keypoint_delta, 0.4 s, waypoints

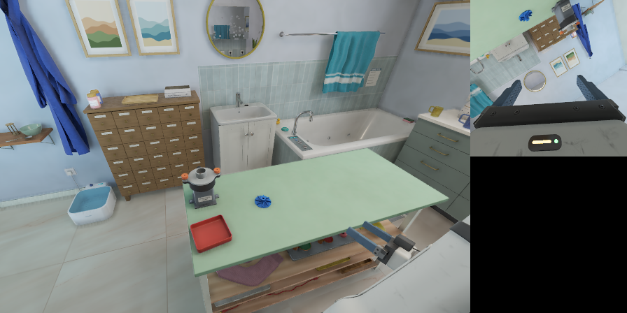R 368 506 375, -56 7 83, -77 -40 -49, 110. Camera 1598, 0 55 83, 100 0 0

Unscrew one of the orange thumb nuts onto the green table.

R485501508469483481531516520
